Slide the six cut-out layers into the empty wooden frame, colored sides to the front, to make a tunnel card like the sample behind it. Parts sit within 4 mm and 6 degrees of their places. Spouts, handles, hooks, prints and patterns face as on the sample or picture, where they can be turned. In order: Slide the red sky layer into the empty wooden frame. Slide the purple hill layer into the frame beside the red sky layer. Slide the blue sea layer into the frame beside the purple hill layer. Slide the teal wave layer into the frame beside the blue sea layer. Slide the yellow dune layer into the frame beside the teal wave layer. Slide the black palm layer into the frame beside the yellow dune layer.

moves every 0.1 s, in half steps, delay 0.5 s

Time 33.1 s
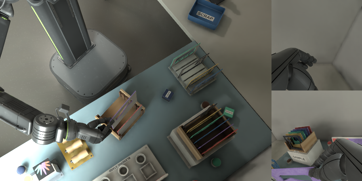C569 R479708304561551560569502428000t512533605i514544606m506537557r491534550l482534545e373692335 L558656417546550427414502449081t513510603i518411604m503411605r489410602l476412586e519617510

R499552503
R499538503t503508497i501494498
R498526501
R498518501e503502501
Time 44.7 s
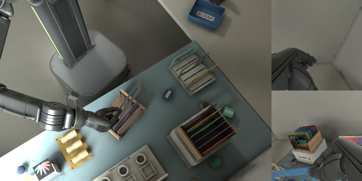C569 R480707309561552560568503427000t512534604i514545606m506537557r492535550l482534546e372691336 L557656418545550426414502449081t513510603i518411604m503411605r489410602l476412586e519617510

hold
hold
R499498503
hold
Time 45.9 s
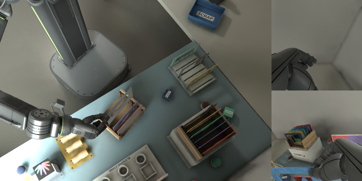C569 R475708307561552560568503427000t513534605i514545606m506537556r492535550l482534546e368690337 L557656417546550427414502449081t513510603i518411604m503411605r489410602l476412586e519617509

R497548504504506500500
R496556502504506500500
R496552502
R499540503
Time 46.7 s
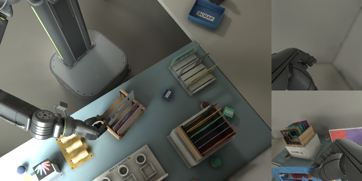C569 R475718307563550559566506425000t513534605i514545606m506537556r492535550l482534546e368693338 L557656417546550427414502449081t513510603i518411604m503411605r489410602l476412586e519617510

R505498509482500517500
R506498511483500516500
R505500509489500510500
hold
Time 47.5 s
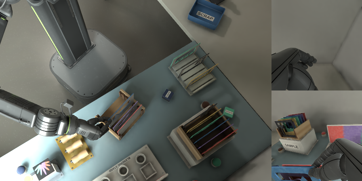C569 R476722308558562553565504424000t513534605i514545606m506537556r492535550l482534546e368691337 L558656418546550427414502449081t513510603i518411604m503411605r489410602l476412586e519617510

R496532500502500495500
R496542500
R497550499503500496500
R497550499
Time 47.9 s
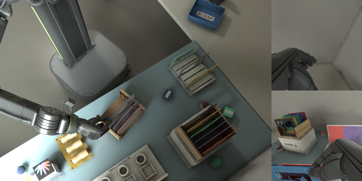C569 R476722308558562553565504424000t513534605i514545606m506537556r492535550l482534546e369691337 L557656417546550427414502449081t513510603i518411604m503411605r489410602l476412586e519617510

R498538501504500498500
R498526501
R498512501
hold
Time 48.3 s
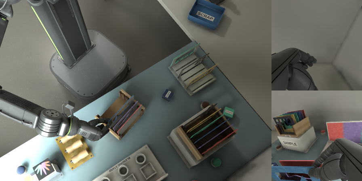C569 R475730308559560554565503424000t513534605i514545606m506537556r492535550l482534546e369695338 L557656418546550427414502449081t513510603i518411604m503411605r489410602l476412586e519617510

hold
hold
Rt501503499i500497499
Rt499500500i499500500
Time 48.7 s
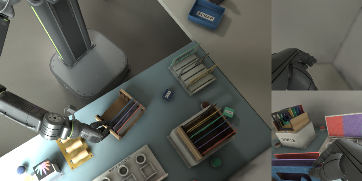C569 R475734307560559555565504424000t513534605i514545606m506537556r492535550l482534546e370698339 L557656418546550427414502449081t513510603i518411604m503411605r489410602l476412586e519617510

Rt500499500i500501500
Rt500498500i500501500
Rt500498500i500502500
Rt500497500i500503500
Rt500495500i500505500m500500502r500500502l500500501
Rt500497499m500500504
Rm500500504l500500502
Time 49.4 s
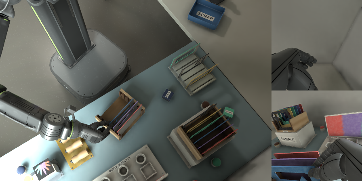C569 R475734307560559554565504424000t513532605i514546606m506537556r492535550l482534546e370698339 L558656418546550427414502449081t513510603i518411604m503411605r489410602l476412586e519617510

Ri499500499m500499503r500500502
Rm500500502
Rr500500502l500500501
R495494498m499500501l500500501
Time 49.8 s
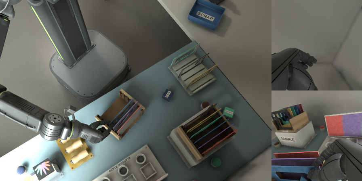C569 R475735307560559555565504424003t513528605i514550606m506537558r492535551l482534546e370698339 L557656417546550427414502449081t513510603i518411604m503411605r489410602l476412586e519617510

R489486492
R484472491m500500501r500499501l501500501
R485454492
R502442512
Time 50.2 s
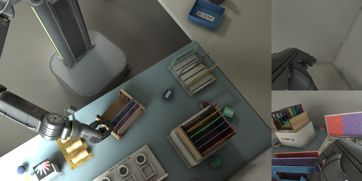C569 R475735307560559554565504424003t513528604i513550605m506537561r492535553l481534548e370698339 L557656418546550427414502449081t513510603i518411604m503411605r489410602l476412586e519617510

R534442543500502500500r500500501l500499501
R566452574500504500500
R584468591500506500500
R591480599
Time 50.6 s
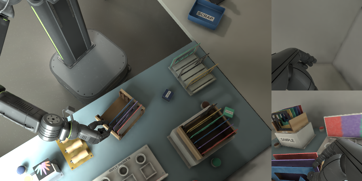C569 R473731306560559554565504424003t513528604i513550605m505537562r492534555l482534549e369696339 L557656417546550427414502449081t513510603i518411604m503411605r489410602l476412586e519617510

R591488599499506498500
R591494599500506500500
R591496599500508500500
R591498599500508500500
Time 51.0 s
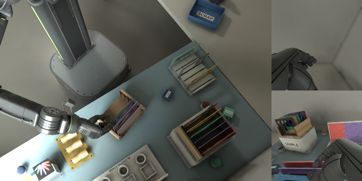C569 R482723315560559553564504423003t513528604i513550605m505537563r492534556l482533550e370693337 L557656418546550427414502448081t513510603i518411604m503411605r489410602l476412586e519617510

R591498599498508501500e595560517
R591498599498508501500e602556525
R591496599e607552531
R591498599499506498500e609550539
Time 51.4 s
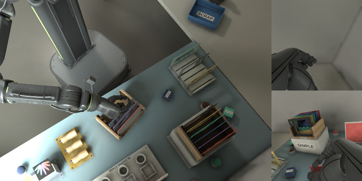C569 R496722330562560551562504421003t513528604i513550605m505537563r492534556l482533550e381699336 L558656418546550427414502448081t513510603i518411604m503411605r489410602l476412586e519617510

R590502597499508498500e610544546
R584510589e601540550
R573524579500506500500e587536553
R558542562e563532550
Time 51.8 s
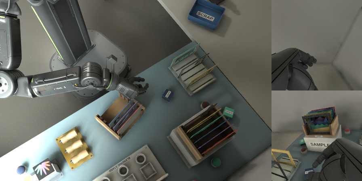C569 R512722347563560548558504419003t513528604i513550605m505537563r492534556l482533550e398709340 L558656418546550427414502448081t513510603i518411604m503411605r489410602l476412586e519617509

R542554546
R529554530
R522542520
R517528516
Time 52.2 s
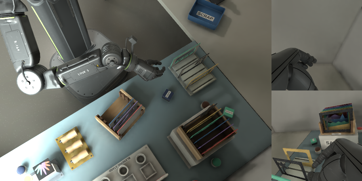C569 R527723363565560546555503417003t513528604i513550605m505537563r492534556l482533550e415717348 L558656418546550427414502448081t513510603i518411604m503411605r489410602l476412586e519617510

R516518514
R512512510
hold
R501502502
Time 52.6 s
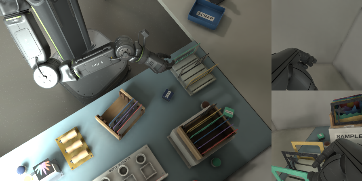C569 R536732371566560545554504416003t513528604i513550605m505537563r492534556l482533550e421721355 L558656418546550427414502448081t513510603i518411604m503411605r489410602l476412586e519617510

hold
hold
hold
hold
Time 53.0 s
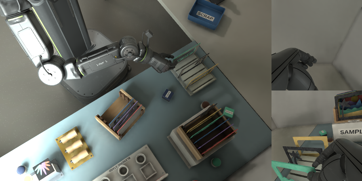C569 R538735373566560545554504416003t513528604i513550605m505537563r492534556l482533550e423722357 L558656418545550427414502448081t513510603i518411604m503411605r489410602l476412586e519617510

hold
R496498497
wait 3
Rt500502500i500499500
Rt500505500i501496500
hold
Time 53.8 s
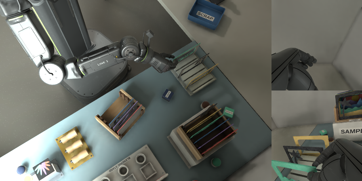C569 R538735372566560545554504416003t513528604i513550605m505537563r492534556l482533550e423722357 L558656418545550426414502449081t513510603i518411604m503411605r489410602l476412586e519617510

Rt500505500i501496500
Rt500504500i500496500
Rt500504500i500496500
Rt500503499i500497499m500500499r500500499
Rt500505498i501496498m500500497r500500497l501500498
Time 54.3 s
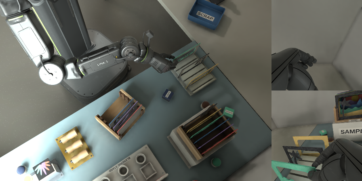C569 R538735372566560545554504416000t513532604i514547605m505537563r492534556l482533550e423722357 L558656418545550426414502449081t513510603i518411604m503411605r489410602l476412586e519617510

R498498501t500506498i501495498
R497486499502502499500t500507498i501494498m500500497l501500498
R496470497504504495500m500500497r500500498l500500498
R495442496510508493500i501493498r500500498
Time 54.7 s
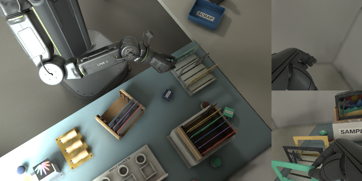C569 R538735372566560545554504416000t513533605i514546606m505537562r492534556l482533550e423722357 L558656418545550426414502449081t513510603i518411604m503411605r489410602l476412586e519617510

R494418492511510490500e506488490
R487396484511510490500e507474476
R475386475m500500499r500501499l500501499
R456392460504500495500
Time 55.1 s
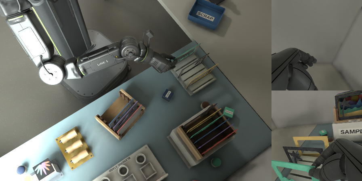C569 R538733372567559545553504416000t513534605i514546605m506537558r492534553l482533548e423722357 L558656418545550427414502449081t513510603i518411604m503411605r489410602l476412586e519617510

R436410443501494497500
R417442429501490497500
R404470417499488498500
R398490414500486496500e378464449
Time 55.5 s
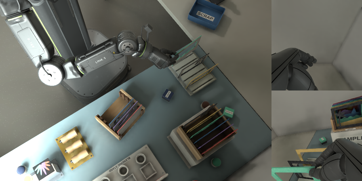C569 R536715369572553545549507413000t512534605i514545606m506537557r492534551l482533546e424719354 L558656418545550426414502449081t513510603i518411604m503411605r489410602l476412586e519617510

R397496412500486496500
R396498410500486496500
R397500412500486496500
R397500412499486498500
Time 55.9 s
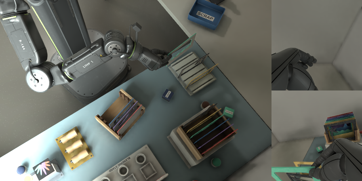C569 R522705357570552548553506416000t512534605i514545606m506537556r492535551l482534546e413713345 L558656418545550426414502449081t513510603i518411604m503411605r489410602l476412586e519617510

R397500412499486498500
R399498411501486497500
R402498414500488496500
R409500417500490496500
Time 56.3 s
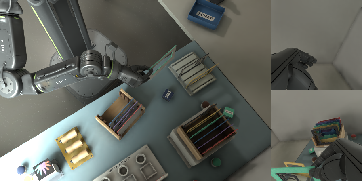C569 R505705342567550554560505421000t512534605i514545606m506537556r492535551l482534546e391705338 L558656418545550426414502449081t513510603i518411604m503411605r489410602l476412586e519617510

R415506425499492498500
R422510430
R432512436
R446510449
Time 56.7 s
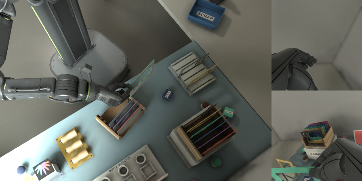C569 R488705326564549559566503425000t512534605i514545606m506537556r492535551l482534546e373695337 L557656418545550426414502449081t513510603i518411604m503411605r489410602l476412586e519617510

R463508465t502506498
R479504482
hold
hold
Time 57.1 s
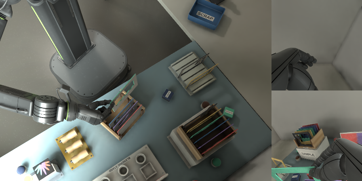C569 R476707315563549561568503427000t512534605i514545606m506537556r492535551l482534546e365691339 L557656418545550426414502449081t513510603i518411604m503411605r489410602l476412586e519617510

hold
hold
hold
R500498504
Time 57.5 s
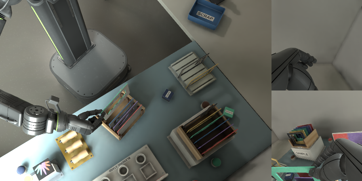C569 R471708310563549561568503427000t513534605i514545606m506537556r492535551l482534546e364691339 L557656417546550427414502449081t513510603i518411604m503411605r489410602l476412586e519617509

hold
R500498504
hold
hold
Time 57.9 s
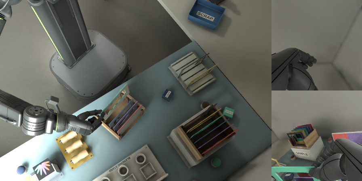C569 R471708310563549561568503427000t513534605i514545606m506537556r492535551l482534546e364691339 L557656417546550427414502449081t513510603i518411604m503411605r489410602l476412586e519617509

R499512503
R499526503499502503500
R502546504
R502556504500504504500
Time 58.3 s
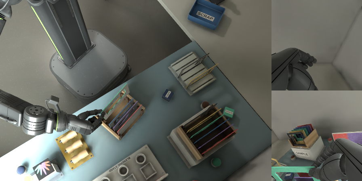C569 R471708311562549561568503427000t513534605i514545606m506537556r492535551l482534546e364691339 L557656417546550427414502449081t513510603i518411604m503411605r489410602l476412586e519617509

R500552504
R499540503
R498526501
R498518501498500501500
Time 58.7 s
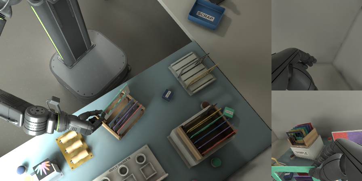C569 R471712311562550560568503427000t513534605i514545606m506537556r492535551l482534546e364692340 L557656418546550427414502449081t513510603i518411604m503411605r489410602l476412586e519617509

R499510503492500506500
R500504504486500512500
R504500507482500517500
R506498511482500514500
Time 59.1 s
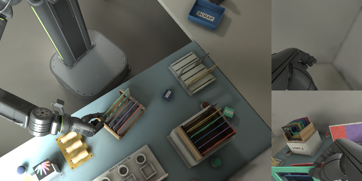C569 R472720311563550560567504426000t513534605i514545606m506537556r492535551l482534546e364696341 L557656417546550427414502449081t513510603i518411604m503411605r489410602l476412586e519617509

hold
R503498505496500505500
hold
hold
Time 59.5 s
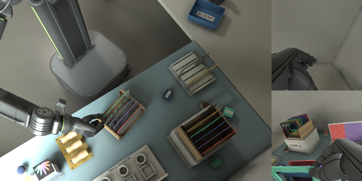C569 R472722311559559555567503426000t513534605i514545606m506537556r492535551l482534546e364694340 L557656417546550427414502449081t513510603i518411604m503411605r489410602l476412586e519617509

hold
R496508502499500498500e499496498
R496520500501500497500e499506503
R496534500503500496500e503516505
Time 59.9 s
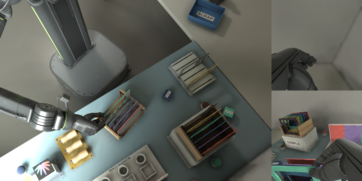C569 R472722312557562553567503425000t513534605i514545606m506537556r492535551l482534546e365693339 L557656418546550427414502449081t513510603i518411604m503411605r489410602l476412586e519617509

R496544500503500496500e506526508
R497550499503500496500e506528508
R497548499e507530510
R497538499504500498500e508524507
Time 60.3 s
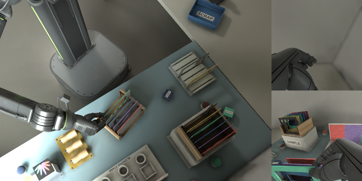C569 R472724312557562554567502426000t513534605i514545606m506537556r492535551l482534546e364692339 L557656418546550427414502449081t513510603i518411604m503411605r489410602l476412586e519617509

R497526499
R498514501
hold
hold
